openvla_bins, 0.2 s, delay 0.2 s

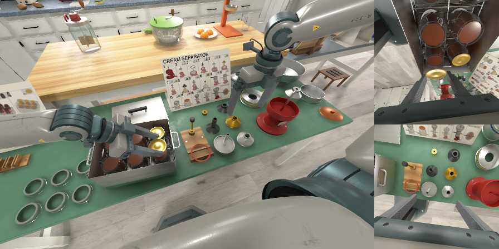R 227 -67 548, 0 61 79, 95 -25 20, 128. L -112 76 526, 61 31 73, -32 -75 58, 66. Base. Camera 652, 0 -61 -79

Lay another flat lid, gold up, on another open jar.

128 128 128 128 128 128 255 128 137 140 129 130 127 111 128 128 128
